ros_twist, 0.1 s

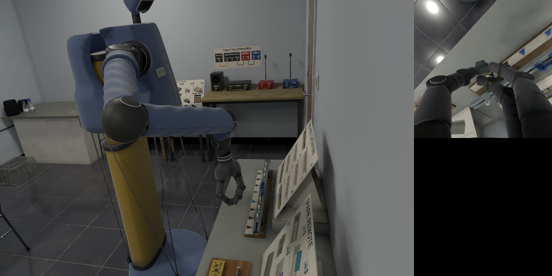R 525 -353 95, 12 -1 -99, 70 71 8, 10, tips 0 -25 176, 15 19 179, -15 -4 173. Base. Camera 753 -1400 798, -27 89 -37, 96 25 -10

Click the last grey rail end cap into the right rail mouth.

twist: {linear: {x: 0.139, y: -0.221, z: 0.038}, angular: {x: -0.02, y: -0.18, z: -1.44}}
gripper: {position: 0.000}
thumb: {thumb_x: 0.000, thumb_y: 0.025, thumb_z: -0.016}
index: {index_x: 0.000, index_y: -0.022, index_z: -0.018}
middle: {middle_x: 0.000, middle_y: -0.017, middle_z: -0.013}
cmd_vel: {linear: {x: 0.000, y: 0.000}, angular: {z: 0.00}}
